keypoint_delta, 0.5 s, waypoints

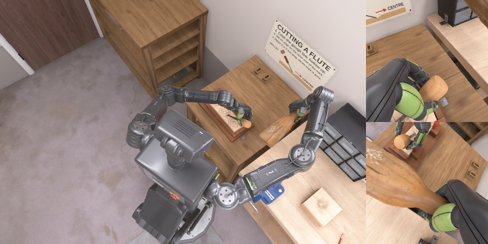R 524 1183 549, 20 91 -37, -58 42 70, 0, tips 13 49 120, 21 47 123, 3 46 122, -13 47 122, -27 48 108. L 300 1292 590, 14 89 -43, -86 -10 -50, 32, tips 16 -21 124, 21 -69 126, 4 -68 125, -12 -63 121, -27 -65 109. Base. Camera 2278, -2 91 42, 100 2 0

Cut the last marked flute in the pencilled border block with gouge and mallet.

R460550578493510519494509531t515535475i497470479m503492495l501499500 L500501500513501509487498494t504462485i500521493m501511496r501505498l500500500 B500500500
